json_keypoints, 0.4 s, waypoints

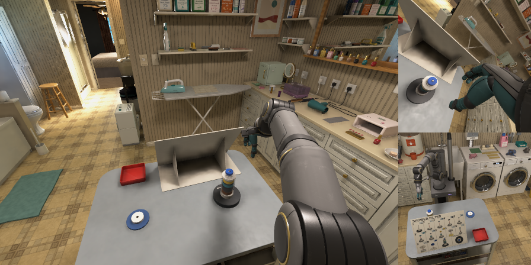R 493 -151 1160, -1 0 -100, 99 -15 -1, 56, tips 13 5 105, 18 73 105, 3 74 105. Base. Camera 27 139 1537, 84 -19 -51, -22 -98 0
{"arm": {"points": [493.7, -151.4, 1280.0, 455.3, -145.5, 1160.3, 530.4, -157.1, 1159.7], "thumb": [12.8, 4.9, 104.9], "index": [17.8, 73.2, 105.4], "middle": [3.4, 73.9, 105.1]}, "base": [0.0, 0.0, 0.000]}

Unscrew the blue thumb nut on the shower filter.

{"arm": {"points": [533.0, -107.9, 1209.9, 495.2, -101.9, 1090.0, 570.3, -114.3, 1089.8], "thumb": [12.8, 4.4, 105.0], "index": [17.7, 73.4, 105.4], "middle": [3.4, 74.4, 105.3]}}
